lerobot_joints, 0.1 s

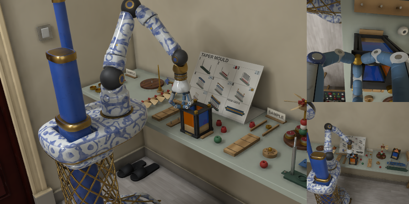R joints -25 31 -72 135 45 44 -55, 310 -190 131, 0 0 -100, 91 -42 0, 12, tips 0 -15 132, 13 8 132, -11 6 132. Torso joints 533. Base. Camera -737 -1346 891, 55 72 -42, 77 -63 -8
{"j1.pos": -25.3, "j2.pos": 31.4, "j3.pos": -72.3, "j4.pos": 134.8, "j5.pos": 45.0, "j6.pos": 44.2, "j7.pos": -54.7, "grip.pos": 9, "thumb_x.pos": 0.0, "thumb_y.pos": -15.2, "thumb_z.pos": 132.0, "index_x.pos": 12.7, "index_y.pos": 8.0, "index_z.pos": 131.7, "middle_x.pos": -11.1, "middle_y.pos": 5.5, "middle_z.pos": 131.8, "t1.pos": 533.1, "forward.pos": 0.0, "left.pos": 0.0, "turn_left.pos": 0.0}

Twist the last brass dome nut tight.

{"j1.pos": -28.9, "j2.pos": 37.9, "j3.pos": -78.0, "j4.pos": 134.9, "j5.pos": 51.8, "j6.pos": 49.5, "j7.pos": -31.1, "grip.pos": 0, "thumb_x.pos": 0.0, "thumb_y.pos": -7.0, "thumb_z.pos": 126.2, "index_x.pos": 1.4, "index_y.pos": 1.8, "index_z.pos": 123.8, "middle_x.pos": 0.5, "middle_y.pos": -0.3, "middle_z.pos": 123.6, "t1.pos": 532.7, "forward.pos": 0.1, "left.pos": 0.0, "turn_left.pos": 0.0}
